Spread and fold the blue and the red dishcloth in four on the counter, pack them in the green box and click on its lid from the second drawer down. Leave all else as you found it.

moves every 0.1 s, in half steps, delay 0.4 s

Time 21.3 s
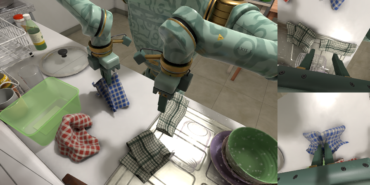C549 R473607356500600500568500426006e428538412 L522597324500600500551500586050e593557319

R447492525480568499500
R445490525480568499500
R445490525480568499500
R445492525480568499500
R443492526480570499500
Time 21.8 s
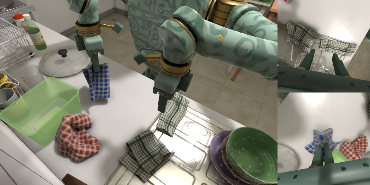C549 R463597361498599488536490407006e419535424 L522597324500600500551500586050e593557319

R443494526480568499500
R453504524480558501500
R464516521480546505500
R484532520483526506500
R505544522487510508500
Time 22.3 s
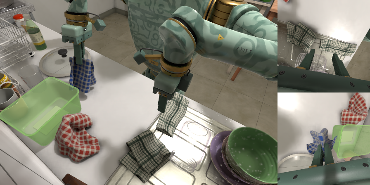C549 R448595367488595473475471408006e410536439 L522597324500600500551500586050e593557319

R520544530
R529536539502500500500
R532534546511498493500
R532536548517500488500
R534540546522500485500
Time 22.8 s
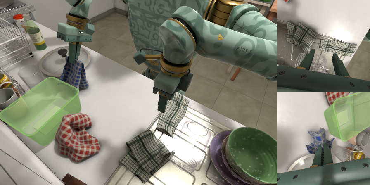C549 R441602374473589463447454428003e407541446 L522597325500600500551500586050e593557319

R534540544524500483500
R529538539522500483500
R525534535522500485500
R522532531522500485500
R522532529520500485500
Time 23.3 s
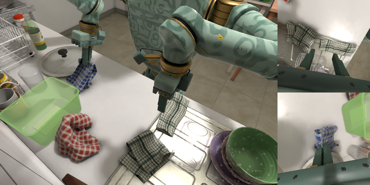C549 R449611384480594473445466424003e406545445 L522597325500600500551500586050e593557319

R520530528518500486500
R517524524517500488500
R510514515509500493500
hold
hold
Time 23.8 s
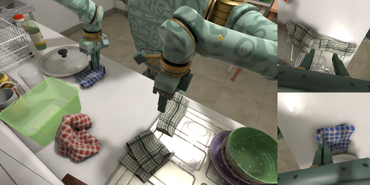C549 R456622394495600494441492419003e405552443 L522597324500600500551500586050e593557319

hold
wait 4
R505496505502500500520 L482498498500496500503
R510492513502500500522 L461498493500490500510
R512482519 L438496490500482500500
R512470519 L424496488500478500507
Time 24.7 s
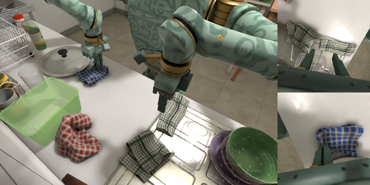C549 R458625396500600499441499419003e405554443 L522597324500600500551500586050e593557319

R511456509500494500500 L413494485500476500500
R509448493500488500500 L409494484498476502507e412496503
R504442469500480500500 L409494486498476502500e410498510
R501438449500468500522 L409496486500474502507
R502440439500452500500 L409496484498474500500
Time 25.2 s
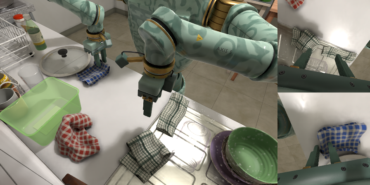C549 R460621399500600500441500419025e405552444 L510597322500600500541500591067e581555317

R502446439500440500532 L409496484498476500506
R502450441498434500500 L413494485498476502500
R503454443498436498511 L422494488498478502503
R504462453500448500500 L438496490498482502500
R504472467500462500500 L457498494498488502500
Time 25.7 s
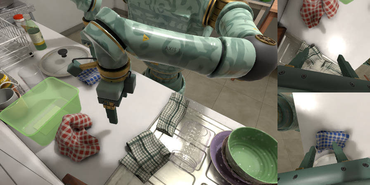C549 R461606390500600500463500407047e409542439 L486595318501600501519499598081e557553321

R502486484498480500500 L479498497
hold
L500498500
R500498502500500500500
hold
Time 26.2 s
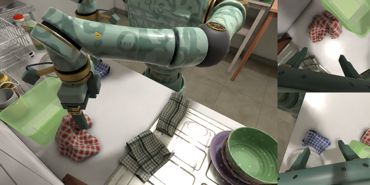C549 R462595377500600500513501401080e415534431 L468595315500600500502500600090e537552330

hold
R502500500 L501516496500524500491
L503534492500548500481
L504544487500562500500
L504544487500564500490
L503544490500566500500
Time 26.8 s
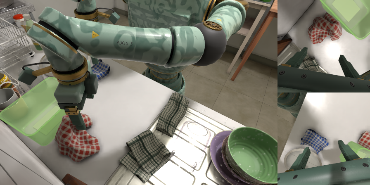C549 R462594376500600500516500401080e415534431 L467595314500600500503500600088e536553330

L503544490500566500490
L504546487500566500500
L504546487498566500491
L503544490498566500500
L503544492500562500500
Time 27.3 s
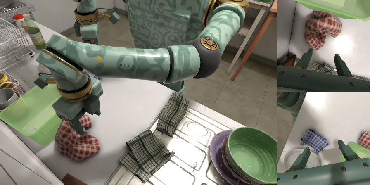C549 R462595376500600500516500401080e415534431 L467605311500600500552500585061e537562329

L503542494500544500500
L501538496500522500500
L502536498498508500500
L500536500498502500497
L502534500
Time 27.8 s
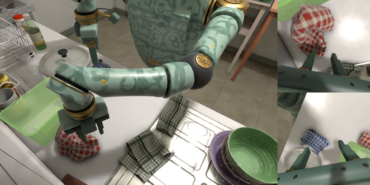C549 R462595376500600500516500401080e415534431 L468618308500600500591500541042e536572330

L500530502
L500518502
hold
hold
hold
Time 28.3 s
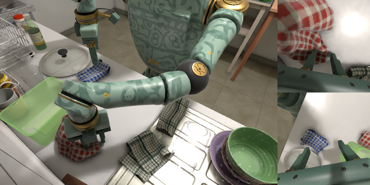C549 R462595376500600500516500401080e415534431 L468628307500600500595500531039e536577331

hold
L500506500502500498491
L498504500502500498481
L496504501
L498504500502500500490
L498504500
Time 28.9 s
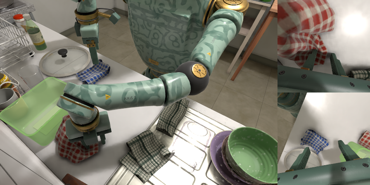C549 R462595376500600500516500401080e415534431 L468629307499600499595501532039e537578331

L498504498500500498495
L496504499500500498495
L496504499
hold
L500500502
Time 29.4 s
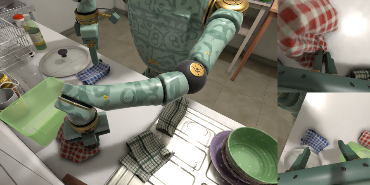C549 R462595376500600500516500401080e415534431 L467629307499600500595501531010e535578332

L506486503
L513470504
L517452508
L519444510
L520442514500494500500
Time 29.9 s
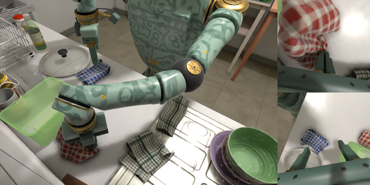C549 R462595376500600500516500401080e415534431 L466629307500600500595500531003e534577333

R500500502 L521442519500486500500
L524440527500478500500
L526438531502472500500
L526436533502470500500
L527436535500470500500
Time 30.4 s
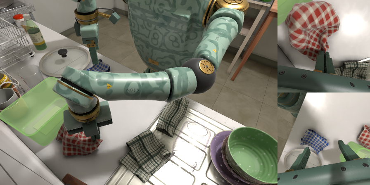C549 R462595376500600500516500401080e415534431 L470618309500600500595500533003e540573328

L527436535500470500500
L527436535502470500500
L527438535502470500500
L524442533502472500500
L519452526502478498500
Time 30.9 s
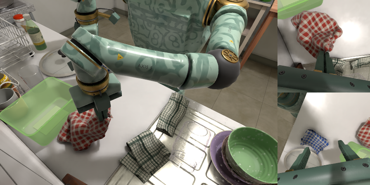C549 R462595376500600500516500401080e415534431 L477602317499600499584501554003e548562323

L515464520502484498500
L507482511
L502494504500496500500
hold
L500498502
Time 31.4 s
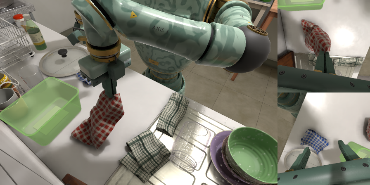C549 R462595376500600500516500401080e415534431 L484587325500600500568501573003e554548322

hold
hold
hold
hold
hold
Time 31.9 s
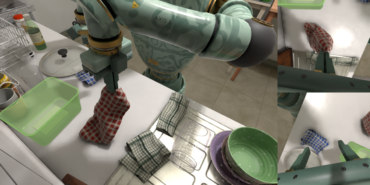C549 R462595376500600500516500401080e415534431 L484585326500600500565500576003e555546323

hold
hold
hold
hold
hold
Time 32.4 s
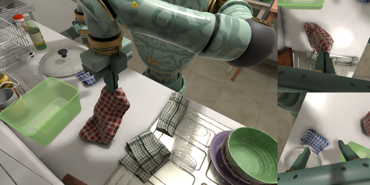C549 R462595376500600500516500401080e415534431 L484584326500600500565500576003e555546323

hold
hold
hold
hold
hold
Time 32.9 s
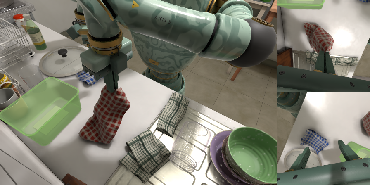C549 R462595376500600500516500401080e415534431 L484584326500600500565500576003e555546323

R506498497498508486497 L505478505499486504500
R511498494496514470495 L507456511495470509500
R511498494493518463500 L510440515494458513500
R513496494493520463497 L511436519494454515500
R513496492495520462500 L514442518496454513500
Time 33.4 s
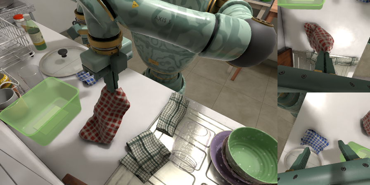C549 R462595376501600500515500401080e415534431 L485584326500600500564500576003e555546323

R513496490495518462500 L515452520497456510500
R513496490493518463500 L514464518499454510500
R511494493493518463495 L515472520502452512500
R511494493495520462500 L515478522504450512500
R511492491495520462500 L515480522506450511500
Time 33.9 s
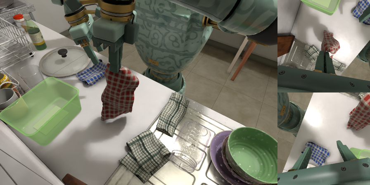C549 R465594374533594492497493400072e408545438 L488570331490599492530510595003e561534324

R511492491495518462500 L515482522506450511500
R511492491493518463495 L517482524506450511500
R509492491493520463500 L517482524506450511500
R509492491495520462500 L517482524504452512500
R507492491495518464500e498538531 L517482522503454510500
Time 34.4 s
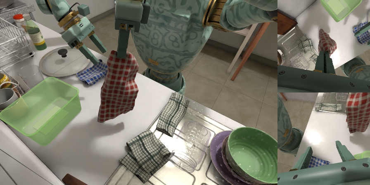C549 R468593371561577479476492403067e404558447 L491563336484598489484509598003e568525327

R505492493494516469500e500530528 L514484518505458509500
R503494496495510480500 L509490511503474506500
R502498500499504492497
hold
hold
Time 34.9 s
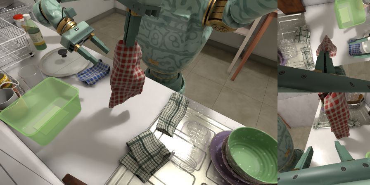C549 R470591369577552464459499409062e402570455 L496559342480597484443502582003e575517332

hold
hold
hold
hold
R502500502
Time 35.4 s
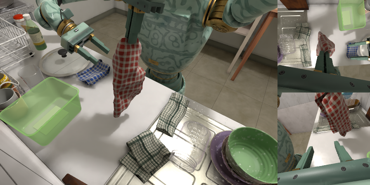C549 R470591368579547461456500410059e402572458 L496558342480597483437500577003e576515333

hold
hold
R502498500
hold
hold
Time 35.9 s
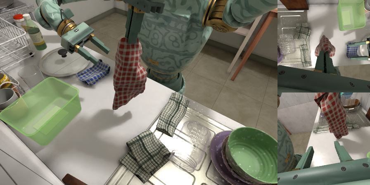C549 R471591368579547461456500410059e402572458 L496558342480597483437500578003e576515333

hold
hold
hold
hold
hold
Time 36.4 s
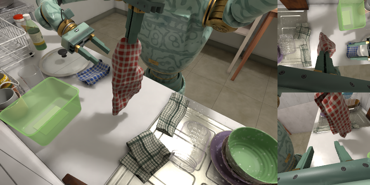C549 R471591368579547461456500410059e402572458 L496558342480597483437500578003e576515333

hold
hold
hold
hold
hold
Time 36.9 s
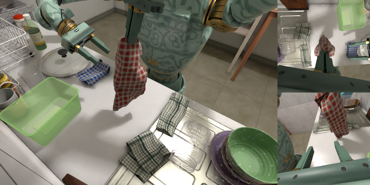C549 R471591368579547461456500410059e402572458 L496558342480597483437500578003e576515333

hold
hold
hold
hold
hold
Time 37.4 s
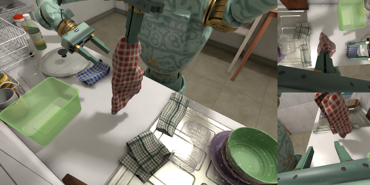C549 R471591368579547461456500410059e402572458 L496558342480597483437500578003e576515333

hold
hold
hold
hold
hold
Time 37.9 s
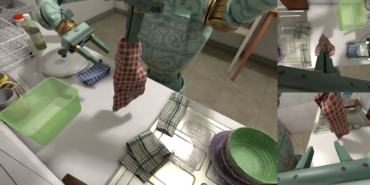C549 R471591368579547461456500410059e402572458 L496558342480597483437500578003e576515333

hold
hold
R503500496500502500500 L498498502502484502500
R507502491500508500497 L496498501502466504500
R510504487500512502500 L496498501503460506500
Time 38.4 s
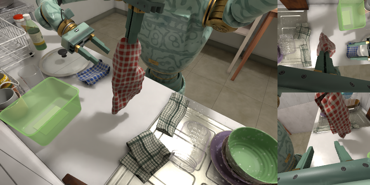C549 R471591368579547461456500410059e402572458 L496558342480597483437500578003e576515333

R512504484500514502496 L496500501503460506500
R516504482500516502500 L498500498505460505500e493490509
R516504480500516502497 L496498499505460505500e488500502
R514504480502516502500 L496498501503460506500
R514504480502518502500 L496500501503460506500
